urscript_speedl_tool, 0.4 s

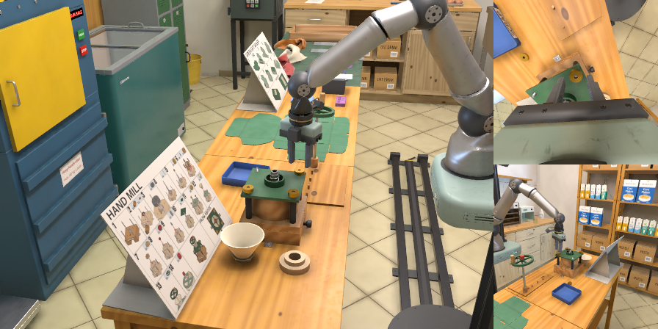R 137 661 1299, 0 100 0, 82 0 -58, 42. Base. Camera 851, -1 46 89, 100 2 0

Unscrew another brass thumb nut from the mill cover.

speedl(in_tool([-0.002, 0.002, 0.061, 0.00, 0.00, 0.00]), a=5)
rq_move(158)
set_base([0.000, 0.000, 0.000])
